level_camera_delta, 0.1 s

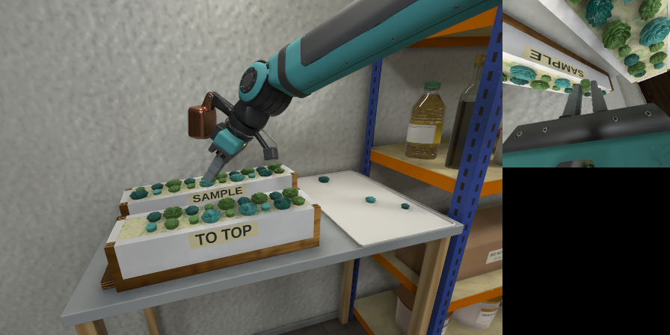R -100 192 524, -57 80 17, -29 0 -96, 18. Camera 334, -2 33 94, 100 5 0

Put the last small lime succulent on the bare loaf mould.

R449500456500497501499
